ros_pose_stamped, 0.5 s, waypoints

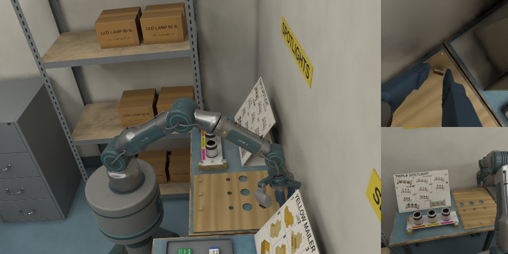R 706 -277 65, 15 -23 -96, -83 -56 1, 33. Base. Camera 389 -1159 1183, -2 80 -60, 99 -5 -10
pose: {position: {x: 0.7060, y: -0.2767, z: 0.0648}, orientation: {x: 0.876, y: -0.462, z: 0.122, w: 0.067}}
gripper: {position: 0.0326}
base: {forward: 0.0000, left: 0.0000, turn_left: 0.000}

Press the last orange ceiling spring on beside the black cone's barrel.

pose: {position: {x: 0.7076, y: -0.2769, z: 0.0433}, orientation: {x: 0.873, y: -0.463, z: 0.134, w: 0.072}}
